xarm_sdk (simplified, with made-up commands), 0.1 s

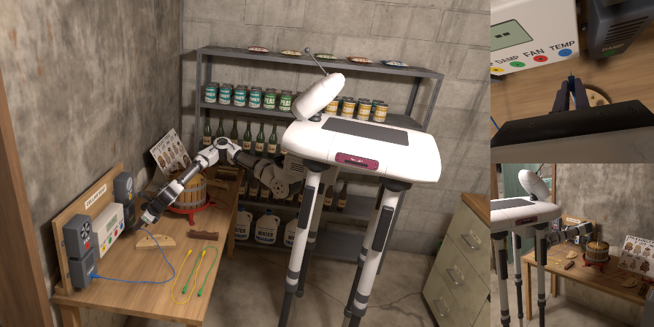R 803 284 110, 60 17 -79, 28 -96 1, 12. Base. Camera -39 1241 993, 33 -85 -41, -92 -39 9
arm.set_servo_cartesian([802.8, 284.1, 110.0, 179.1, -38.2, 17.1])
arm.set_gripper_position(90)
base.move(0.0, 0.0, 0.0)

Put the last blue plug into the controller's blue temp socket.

arm.set_servo_cartesian([819.6, 289.6, 108.6, 178.6, -38.1, 17.1])
arm.set_gripper_position(4)
base.move(0.2, 0.1, 0.0)
